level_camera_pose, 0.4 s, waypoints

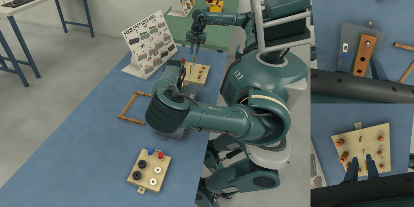R 230 607 1112, 1 100 1, 94 0 -33, 20. L 65 616 632, 1 100 1, -94 0 34, 40. Base. Camera 736, 0 68 74, 100 1 0
R557652528501600501594500467020 L516654408501600501406500534040 B500500500

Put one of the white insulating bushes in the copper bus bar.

L506654368501600500406500534040
